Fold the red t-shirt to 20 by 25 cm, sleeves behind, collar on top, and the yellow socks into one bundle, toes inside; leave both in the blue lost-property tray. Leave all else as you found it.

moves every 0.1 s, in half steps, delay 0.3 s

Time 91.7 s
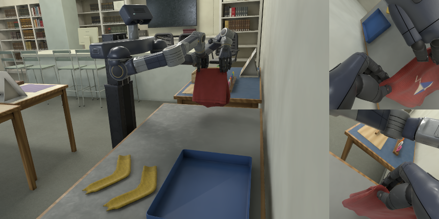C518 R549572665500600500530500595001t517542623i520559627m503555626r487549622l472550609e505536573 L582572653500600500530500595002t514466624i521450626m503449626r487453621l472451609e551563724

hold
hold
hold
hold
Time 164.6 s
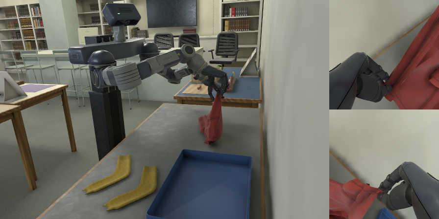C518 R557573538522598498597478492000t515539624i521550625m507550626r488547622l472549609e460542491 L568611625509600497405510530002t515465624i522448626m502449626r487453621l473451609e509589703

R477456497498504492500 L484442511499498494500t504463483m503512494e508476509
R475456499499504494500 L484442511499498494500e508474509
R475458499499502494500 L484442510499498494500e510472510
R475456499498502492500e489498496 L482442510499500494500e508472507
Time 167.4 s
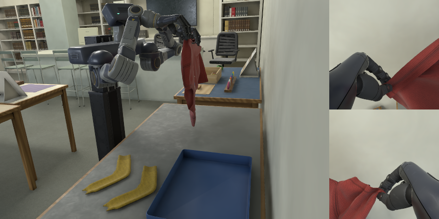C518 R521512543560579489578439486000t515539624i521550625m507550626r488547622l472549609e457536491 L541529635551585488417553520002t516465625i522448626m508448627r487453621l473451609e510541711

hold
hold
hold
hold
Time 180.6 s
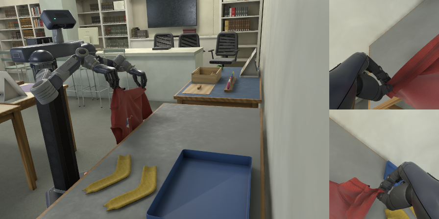C518 R428574589530595490590469469000t515539624i521550625m507550626r488547622l472549609e357564536 L454598678523597493408524531002t516465625i522449626m508448627r487453621l473451609e402575765

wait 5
B501500500
B505500500
L498500500 B512500500
B520501500
B528501499
B534501499
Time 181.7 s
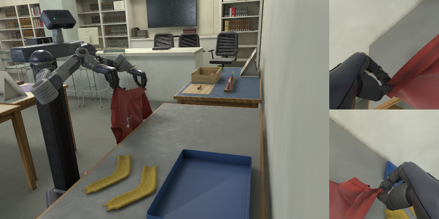C518 R428574589530595490590468470000t515539624i521550625m507550626r488547622l472549609e358564536 L454597678523597492408525531002t516465625i522449626m508448627r487453621l473451609e402575765

B540500500
B545501500
B549501499
B553501499
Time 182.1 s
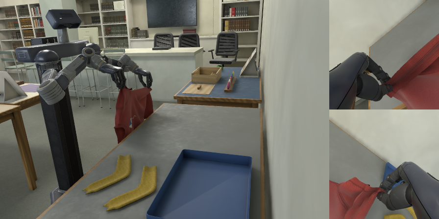C518 R439574585530595490590469469000t515539624i521550625m507550626r488547622l472549609e369564533 L465598674523597492408525531002t516465625i522449626m508448627r487453621l473451609e414575761

B556501499
B559501499
B560501499
B560502499
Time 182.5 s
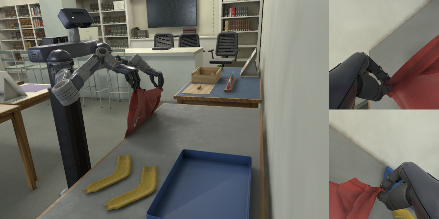C518 R459574579530595490590469469000t515539624i521550625m507550626r488547622l472549609e389564526 L485598668523597492408525531002t516465625i522449626m508448627r487453621l473451609e434575755

B559502499
B557501499
B555501500
B551501500
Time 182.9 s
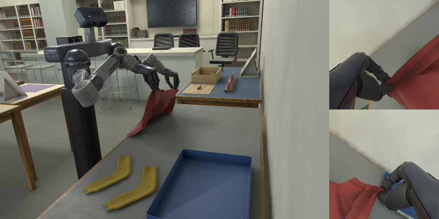C518 R484574571530595490590469469000t515539624i521550625m507550626r488547622l472549609e413564519 L511598659523597492408524531002t516465625i522449626m508448627r487453621l473451609e459575747

B547501499
B542501499
B537501499
B530501500
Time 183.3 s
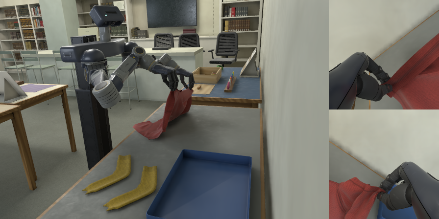C518 R504574564530595490590469469000t515539624i521550625m507550626r488547622l472549609e436564511 L531598653523597492408524531002t516465625i522449626m508448627r487453621l473451609e482575740

B523501500
B516500500
B509500500
hold
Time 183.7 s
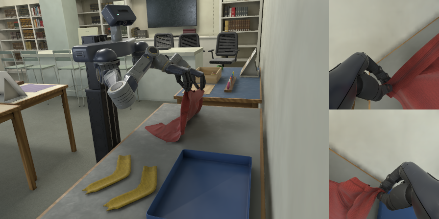C518 R523574558530595490590469469000t515539624i521550625m507550626r488547622l472549609e451564506 L549598647523597492408524532002t516465625i522449626m508448627r487453621l473451609e498575735

hold
hold
hold
hold
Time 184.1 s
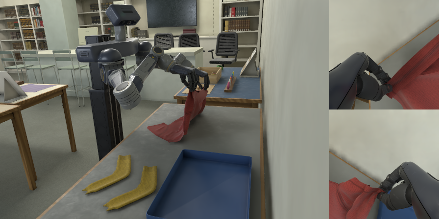C518 R527574557530595490590469469000t515539624i521550625m507550626r488547622l472549609e456564505 L554598645523597492408524532002t516465625i522449626m508448627r487453621l473451609e502575733

hold
hold
hold
hold
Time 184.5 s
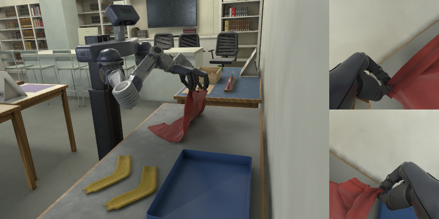C518 R527574557530595490590469469000t515539624i521550625m507550626r488547622l472549609e456564505 L553598646523597492408524532002t516465625i522449626m508448627r487453621l473451609e502575733

hold
hold
R504502499 L502502500
R509504496 L507504496
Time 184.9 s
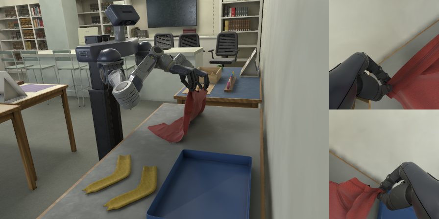C518 R527574557530595490590469469000t515539624i521550625m507550626r488547622l472549609e456564505 L553598645523597492408524532002t516465625i522449626m508448627r487453621l473451609e502575733

R517508494500498500500 L513508495500500502500
R523512493 L517512494
R531516490500498500500 L523516491500500502500
R534516489500496500500 L525518491500500502500t503463482
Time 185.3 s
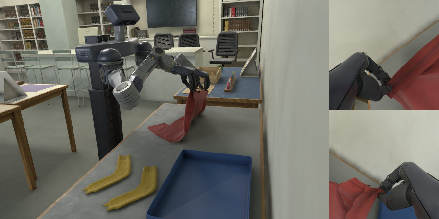C518 R528575556530595490590469469000t515539624i521550625m507550626r488547622l472549609e456564505 L555598645523597492408524532002t516465625i522449626m508448627r487453621l473451609e503575733

R534516489 L527518490502500502500
R534516489500496498500e498508500 L527518492502500502500
R535518491 L527520490501500504500
R534516489500498500500 L527520490e516500487
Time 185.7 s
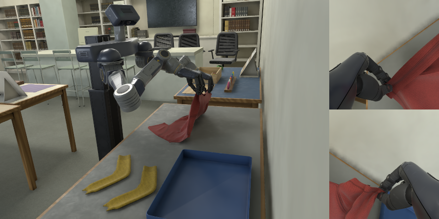C518 R536578554529595491591469471000t515539624i521550625m507550626r488547622l472549609e456567506 L560602643521598493408522532002t516465625i522449626m508448627r487453621l473451609e505577730

R534516489500496500500 L527520490500500502500
R536518488 L527518492500500502500
R535518491500498500500 L525520491500500502500
R535518491500496500500 L527520490500500502500
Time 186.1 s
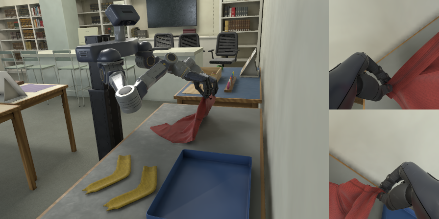C518 R543582552530595491591469473000t515539624i521550625m507550626r488547622l472549609e457569506 L566606641519598494407520532002t516465625i522449626m508448627r487453621l473451609e509577727

R534518489 L527520490500500502500
R534518489500498498500e509506506 L527520490500500502500
R534516489500496498500e509504506 L527520490500500502500
R534516489e511500506 L527520492501498504500
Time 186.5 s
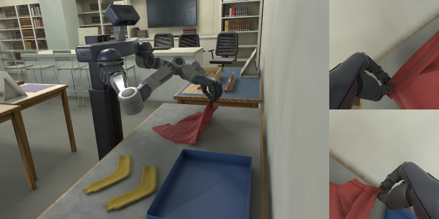C518 R551586550529595492592470475000t515539624i521550625m507550626r488547622l472549609e459572508 L572611639517598494407518532002t516465625i522449626m508448627r487453621l473451609e511578724

R535518491500498500500e514504507 L527522490
R535518491500496500500e514506509 L527522490502500502500
R535518491 L527522490502500502500
R534518489500498498500 L527520492501500504500
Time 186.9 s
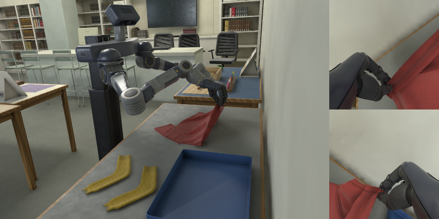C518 R561591547530595493592469477000t515539624i521550625m507550626r488547622l472549609e461572509 L579617637514599495406515531001t516465625i522449626m508448627r487453621l473451609e515579721

R534518489500498498500 L527522492501500504500
R534518489500498498500 L529522490501500504500e519496476
R535518491500496498500 L527522490501500504500e519494476
R533518491 L527522490501500504500
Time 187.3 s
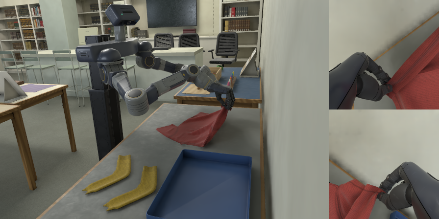C518 R569595545530595493593469480000t515539624i521550625m507550626r488547622l472549609e464574511 L585622635511599496406512531001t516465625i522449626m508448627r487453621l473451609e518580716

R532518489499498496500 L527524490503500505500
R535518491499498496500 L527524490503500505500
R534520489500498498500e519498512 L529522490501500504500
R533520491500496498500 L529524490501500504500
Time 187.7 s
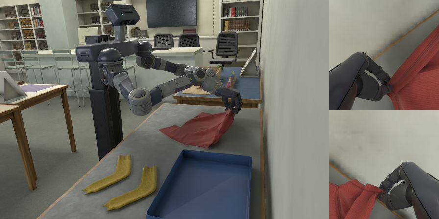C518 R577600543531595494593469482000t515539624i521550625m507550626r488547622l472549609e468575514 L592627633508600497406508532001t516465625i522449626m508448627r487453621l473451609e521580711

R533518491 L527524492503500504500
R533518491500498498500 L527524492503500505500
R531516492500498498500 L525522491501500504500
R525514493500498498500 L521518492500500502500
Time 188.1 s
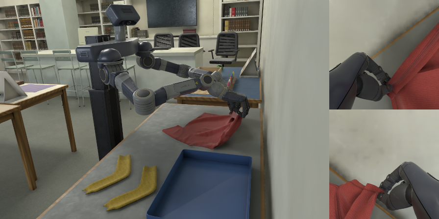C518 R585605541532595494593467484000t515539624i521550625m507550626r488547622l472549609e471575516 L598633630504600499405504532001t516465625i522449626m508448627r487453621l473451609e525580705

R517510494500498498500 L513514495500500502500
R511506496 L510508498500500502500
R504502499 L504504499
R500500500
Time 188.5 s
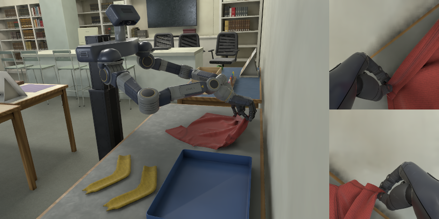C518 R592608539533594495593467485000t515539624i521550625m507550626r488547622l472549609e475576520 L604638629501600500405501532001t516465625i522449626m508449627r487453621l473451609e527580699

hold
hold
hold
hold
R496498501
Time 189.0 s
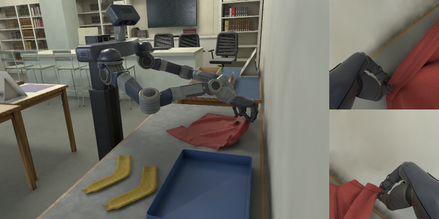C518 R593609539533594495593466486000t515539624i521550625m507550626r488547622l472549609e476576521 L605639628500600500405500532001t516465625i522449626m508449627r487453621l473451609e528581697

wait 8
R493494506500500498500
R488490509500502498500
R480488512500504498500
R475486517500506498500e492500493
R472484520499506496500
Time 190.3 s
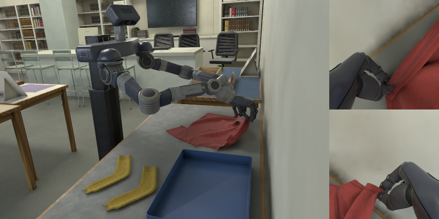C518 R593609540534594495593466485000t515539624i521550625m507550626r488547622l472549609e476576521 L605639628500600500405500532001t516465625i522449626m508449627r487453621l473451609e528581697

R468484521499506496500
R466486523500506498500
R466488523500508498500
R468492521499508496500
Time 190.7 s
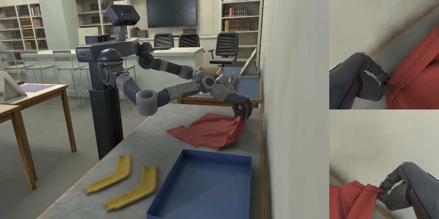C518 R588606543536593493591463482000t515539624i521550625m507550626r488547622l472549609e474577519 L605639628500600500405500532001t516466625i522449626m508449627r487453621l473451609e528581697

R468494521499506496500
R468498521498506498500e494506499
R470498521498508498500e496506499
R470500521499506496500e494512501
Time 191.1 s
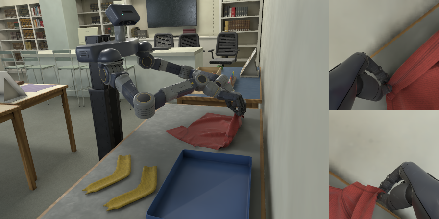C518 R581604548538592490589461477000t515539624i521550625m507550626r488547622l472549609e471580518 L605639628500600500405500532001t516466625i522449626m508449627r487453621l473451609e528581697

R469506519499506496500e492516502
R469510519499506496500
R469512519499506496500
R469518519497506496500
